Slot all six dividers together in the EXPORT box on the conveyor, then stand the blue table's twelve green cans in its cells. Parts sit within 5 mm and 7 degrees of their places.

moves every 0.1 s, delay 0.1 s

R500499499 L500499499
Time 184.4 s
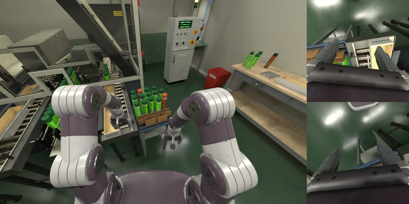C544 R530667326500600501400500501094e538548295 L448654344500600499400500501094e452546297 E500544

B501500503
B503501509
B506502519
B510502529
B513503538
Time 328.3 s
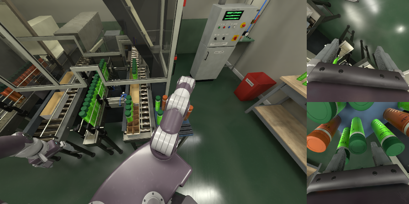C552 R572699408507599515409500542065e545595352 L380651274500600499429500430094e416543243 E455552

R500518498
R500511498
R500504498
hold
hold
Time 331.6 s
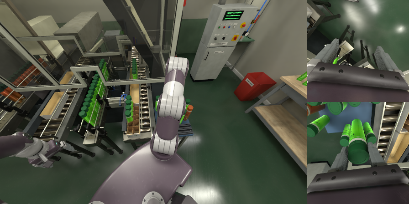C552 R532661404496599517403500477051e525561341 L380651274500600499429500430094e416543243 E455552

R444498493500484500500
R444498493500484500500
R444498494500483501500
R445498496500483501500
R446498504500483501500
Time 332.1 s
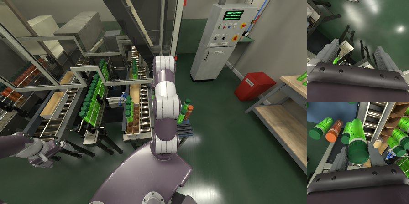C552 R503661402492599515414500450051e512559340 L381651274500600499429500430094e416543243 E455552

R447498512500484501500
R449499519500484501500
R451499523501484501500
R454499524501484501500
R460498521501486501500
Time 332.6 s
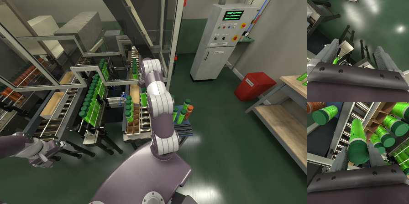C552 R477661410488599510432499427051e499566346 L381651274500600499429500430094e416543243 E455552

R471498514502490501500
R482498508502494501500
R492497503
hold
R500498499
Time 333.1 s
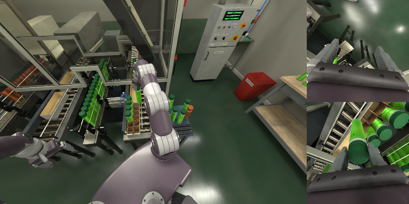C552 R466661416486599509442499419051e493575350 L381651274500600499429500430094e417543243 E455552

hold
hold
R500503498500501499500
R500508496
R498513496499501499500
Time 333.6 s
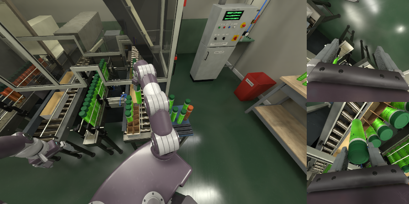C552 R466662416487599510441500419051e493575351 L381651274500600499429500430094e417543243 E455552

R495515495
R487511494
R481505493
R481500492
R485499491
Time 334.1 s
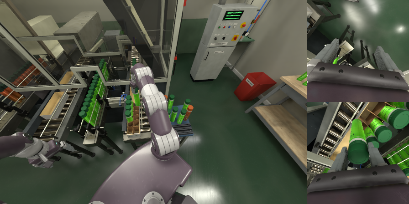C552 R460668414488599509441499420051e489579351 L381651274500600499429500430094e416543243 E455552

R490501493
R494504495
R498507497
R500508498
R500509498
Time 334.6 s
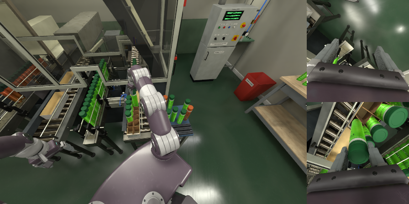C552 R456671413487599509441500420051e486581351 L381651274500600499429500430094e417543243 E455552

R500507498
R500503498
hold
hold
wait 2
R501502499
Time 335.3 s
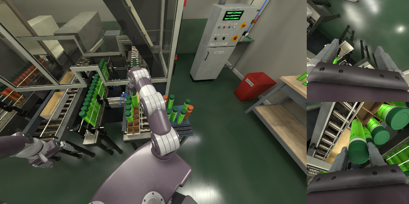C552 R456674412488599509441500420051e486583351 L381651274500600499429500430094e417543243 E455552

R501508499
R502517499
R502524500
R502527500
R502526499
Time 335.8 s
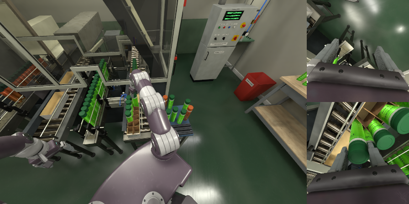C552 R457683413487599508441499420051e486588353 L381651274500600499429500430094e417543243 E455552

R501520498
R501513498
R501508498
R501506498
hold
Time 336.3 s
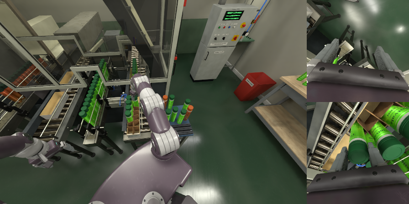C552 R457692413487599509441499420051e485595354 L381651274500600499429500430094e417543243 E455552

hold
R500499498
hold
R500500498501500499510
R501500499500500500508
R501499499500500500500
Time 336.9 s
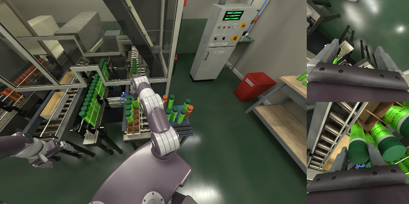C552 R457693413487599509441500420058e485596355 L381651274500600499429500430094e417543243 E455552

hold
hold
R500493498
R500485498
R501473498
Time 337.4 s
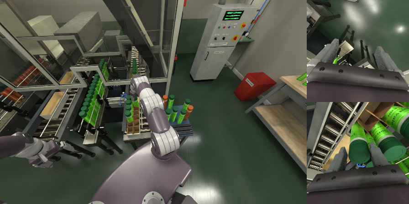C552 R457692413487599509441500420059e485596354 L381651274500600499429500430094e417543243 E455552

R502465496500500500487
R505468488500497500500
R510478478500493500500
R516489466500489500500
R520498456500486500500
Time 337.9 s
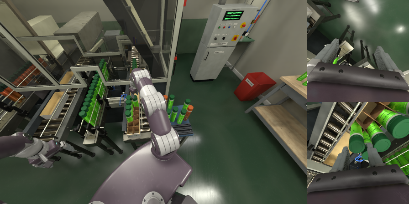C552 R459679409487599509444500417046e487582350 L381651274500600499429500430094e417543243 E455552

R520507450499484500500
R518514449499482500500
R512523452499482500500
R506532456500482500500
R500538461500483500500
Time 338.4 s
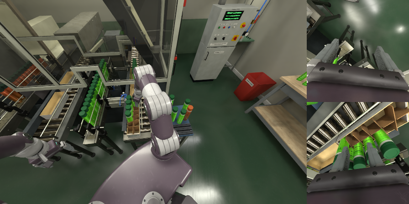C552 R467682388485599506468500405046e491572343 L381651274500600499429500430094e416543243 E455552

R498541464500484500500
R497539468500485501500
R497534472500487501500
R498523480500491500500
R499514487500494500500
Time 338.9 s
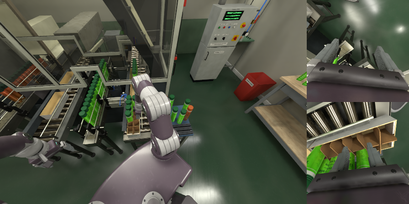C552 R466705368483599500499500400046e487584341 L381651274500600499429500430094e417543243 E455552

R499506493
hold
hold
R501499500
hold
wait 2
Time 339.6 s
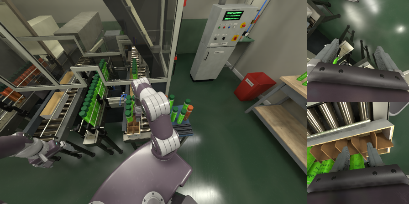C552 R465709365483599499504500400046e486588341 L381651274500600499429500430094e416543243 E455552

R501500499
hold
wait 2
R498504500
R496509502500500501500
R494515502
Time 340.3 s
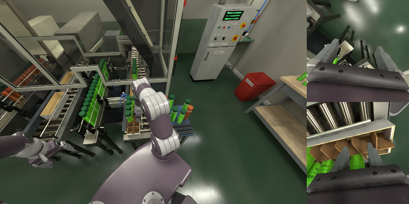C552 R465710365483599499504500400046e486589341 L381651274500600499429500430094e416543243 E455552

R494519503
R495520502501501501500
R497518500
R499515499
R500511499500500500490
